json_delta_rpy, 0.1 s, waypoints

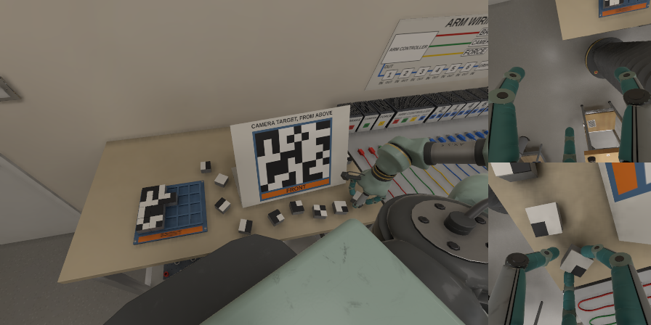R 185 -571 41, 0 0 -100, 30 -96 0, 42, tips 0 -27 146, 26 14 146, -26 14 146. L 354 382 408, 0 0 -100, 0 -100 0, 142, tips 0 82 147, 71 -41 147, -71 -41 147. Base. Head -31 50. Camera 89 -41 671, 55 -33 -77, -52 -86 0

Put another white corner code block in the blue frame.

{"right": {"position": {"x": 0.0, "y": 0.0, "z": 30.0}, "rotation": {"roll": -0.1, "pitch": -0.1, "yaw": 0.4}, "grip": 0.18, "thumb": {"thumb_x": 0.0, "thumb_y": 2.1, "thumb_z": -0.4}, "index": {"index_x": -6.0, "index_y": -2.1, "index_z": -1.6}, "middle": {"middle_x": 6.1, "middle_y": -2.0, "middle_z": -1.6}}, "left": {"position": {"x": -0.6, "y": 0.9, "z": -0.1}, "rotation": {"roll": 0.0, "pitch": -0.1, "yaw": 0.0}}}
